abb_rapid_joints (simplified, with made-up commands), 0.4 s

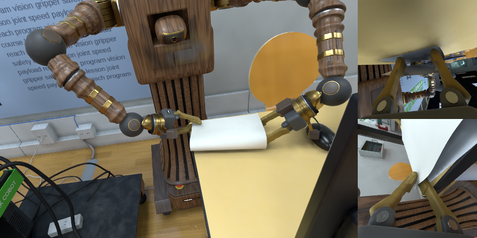R joints 93 22 39 93 40 -39 -57, 404 23 759, -18 93 -34, 4 -33 -94, 1. L joints 100 31 32 68 5 -62 55, 505 189 760, -21 -74 -64, 96 -27 0, 59. Torso joints 298. Camera 964 -57 1207, -80 4 -60, 14 98 -13
T_ROB_R: MoveAbsJ [93.3,21.8,39.5,92.6,39.6,-38.9,-56.6], v10, fine, tool0;
T_ROB_R: g_MoveTo 1.2;
T_ROB_L: MoveAbsJ [99.7,31.2,32.4,67.7,5.4,-62.5,55.2], v10, fine, tool0;
T_ROB_L: g_MoveTo 59.5;
Set_torso [298.3];

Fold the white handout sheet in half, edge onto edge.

T_ROB_R: MoveAbsJ [93.8,21.4,39.2,92.6,39.1,-38.1,-56.9], v10, fine, tool0;
T_ROB_R: g_MoveTo 0.4;
T_ROB_L: MoveAbsJ [99.7,31.3,32.3,67.7,5.4,-62.5,55.3], v10, fine, tool0;
